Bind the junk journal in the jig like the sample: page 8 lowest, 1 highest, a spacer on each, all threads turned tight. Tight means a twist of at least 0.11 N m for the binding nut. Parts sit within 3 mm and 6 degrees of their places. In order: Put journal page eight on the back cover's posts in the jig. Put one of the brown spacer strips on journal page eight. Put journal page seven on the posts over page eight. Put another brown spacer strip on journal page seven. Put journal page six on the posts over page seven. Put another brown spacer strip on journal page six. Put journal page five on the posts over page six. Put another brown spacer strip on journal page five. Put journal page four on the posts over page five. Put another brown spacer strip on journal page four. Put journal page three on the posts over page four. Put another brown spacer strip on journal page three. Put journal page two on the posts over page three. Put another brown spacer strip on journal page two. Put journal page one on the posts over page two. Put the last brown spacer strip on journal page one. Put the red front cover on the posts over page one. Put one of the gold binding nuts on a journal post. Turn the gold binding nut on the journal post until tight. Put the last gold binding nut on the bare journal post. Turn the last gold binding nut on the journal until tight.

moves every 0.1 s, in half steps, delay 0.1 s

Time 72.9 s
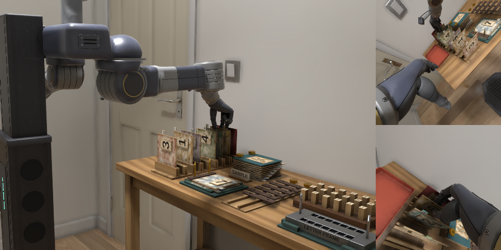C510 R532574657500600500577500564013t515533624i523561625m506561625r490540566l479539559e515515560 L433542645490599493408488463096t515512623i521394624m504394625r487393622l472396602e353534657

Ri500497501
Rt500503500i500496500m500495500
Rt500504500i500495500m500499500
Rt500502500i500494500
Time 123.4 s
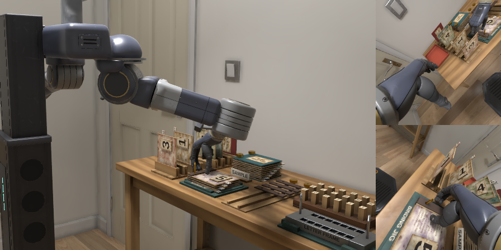C510 R514597596500600499440501580040t515517624i524572626m507572626r490541563l478540557e529537501 L433542645490599493408488463096t515512623i521394624m504394625r487393622l472396602e353534657

Rt500501500r500500502l501500502
R499498498t500502500r500500502
R499496498t499503500l501500501
R499488498t499503500
R499474498t500504500e505482502
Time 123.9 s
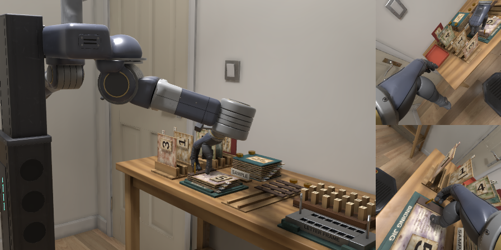C510 R514597596500600499440501580039t515518624i524572626m507572626r490540566l479540559e529537501 L433542645490599493408488463096t515512623i521394624m504394625r487393622l472396602e353534657

R499442498e508466499
R498410501e510454498
R500390504500506500500e510444504
R500388515500514500500e509440507
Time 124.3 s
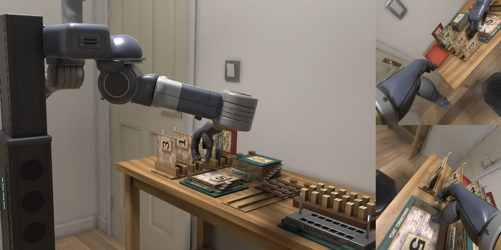C510 R514585596500600499440501580035t515522624i524572626m507572626r490541566l479539559e530530500 L433542645490599493408488463096t515512623i521394624m504394625r487393622l472396602e353534657

R501408532501530502500e508438518
R502434547501542502500e505440522
R504462555502548499500
R504486557501552497500
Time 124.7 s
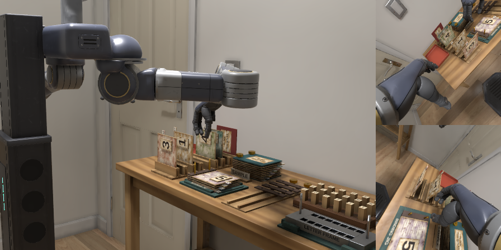C510 R514564603499600499458501591035t515522624i524572626m507572626r490541566l479539559e532517504 L433542645490599493408488463096t515512623i521394624m504394625r487393622l472396602e353534657

R503498558500554500500
R502500556500554500500
R504500555502554499500e492450558
R504500557502554499500e487452566
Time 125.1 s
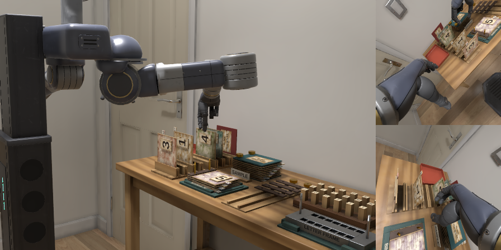C510 R515563616500600499497501600035t515522624i524572626m507572626r490541566l479539559e532507514 L433542645490599493408488463096t515512623i521394624m504394625r487393622l472396602e353534657

R504498557500554500500e483460572
R504498557500554500500
R504498557502554499500
R504498555502552499500
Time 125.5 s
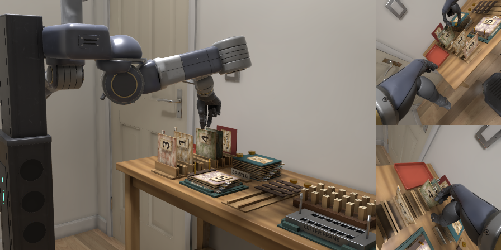C510 R516563629500600499537501593035t515522624i524572626m507572626r490541566l479539559e528498530 L433542645490599493408488463096t515512623i521394624m504394625r487393622l472396602e353534657

R503498553502552499500e466496584
R504498550502548499500e462496579
R503496538502536499500
R500496522502522499500
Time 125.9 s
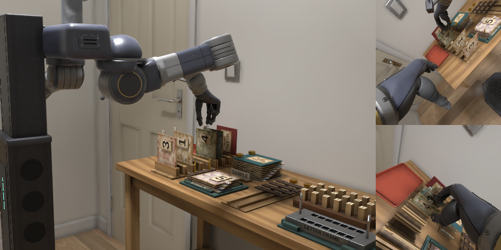C510 R517563642500600500570500572035t515522624i524572626m507572626r490541566l479539559e521496547 L433542645490599493408488463096t515512623i521394624m504394625r487393622l472396602e353534657

R500498506500510500500
R499498498500504500500
hold
hold
